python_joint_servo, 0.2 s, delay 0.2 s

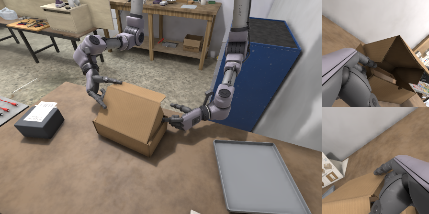R joints 10 2 96 52 -72 40, 531 -90 151, -11 94 -32, 92 -3 -40, 73, tips 18 -15 122, 26 103 125, 5 44 74, -11 40 66, -27 38 59. L joints -3 12 85 99 -52 -12, 454 120 75, 2 -98 -18, -100 -2 -2, 71, tips 15 12 123, 26 -104 125, 5 -44 74, -11 -40 66, -27 -38 60. Torso joints 591. Base. Camera 892 303 561, -65 -32 -69, -44 90 1
right.servo_j([0.181, 0.036, 1.676, 0.913, -1.259, 0.702])
right.gripper.move(0.073)
right.move_thumb(0.018, -0.015, 0.122)
right.move_index(0.026, 0.103, 0.125)
right.move_middle(0.005, 0.044, 0.074)
right.move_ring(-0.011, 0.040, 0.066)
right.move_little(-0.027, 0.038, 0.059)
left.servo_j([-0.052, 0.216, 1.480, 1.736, -0.911, -0.203])
left.gripper.move(0.071)
left.move_thumb(0.015, 0.012, 0.123)
left.move_index(0.026, -0.104, 0.125)
left.move_middle(0.005, -0.044, 0.074)
left.move_ring(-0.011, -0.040, 0.066)
left.move_little(-0.027, -0.038, 0.060)
torso.move(0.591)
base.move(0.000, 0.000, 0.000)

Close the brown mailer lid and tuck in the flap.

right.servo_j([0.193, 0.036, 1.605, 0.934, -1.194, 0.609])
right.gripper.move(0.055)
right.move_thumb(0.008, -0.007, 0.123)
right.move_index(0.026, 0.105, 0.125)
right.move_ring(-0.012, 0.040, 0.065)
right.move_little(-0.027, 0.037, 0.059)
left.servo_j([-0.054, 0.216, 1.472, 1.731, -0.914, -0.191])
left.gripper.move(0.072)
left.move_index(0.026, -0.107, 0.124)
